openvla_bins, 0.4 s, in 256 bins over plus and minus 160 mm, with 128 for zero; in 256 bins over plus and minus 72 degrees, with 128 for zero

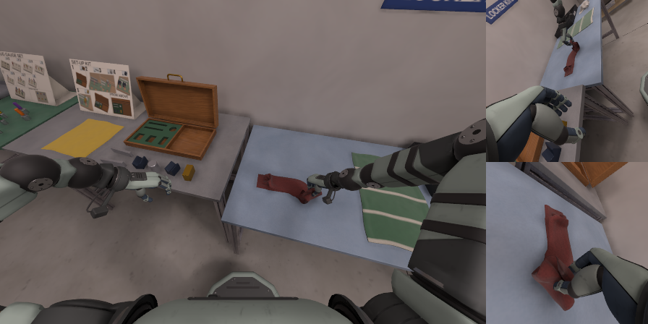R 287 127 683, 5 71 70, -50 -59 64, 3, tips 12 27 106, 14 43 105, 2 42 106, -10 39 103. L -272 108 524, 1 64 77, -86 39 -32, 42, tips 13 -12 104, 18 -67 105, 3 -67 106, -11 -67 102. Base. Head 0 50. Camera 1468, 0 -64 -77

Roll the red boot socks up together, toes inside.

111 113 156 81 147 108 0 128 128 128 128 128 128 128 128 128 128 128 128 127 128 128 128 128 128 134 128 128 128 128 128 128 128 128 128 128 128 128 128 128 128 128 128
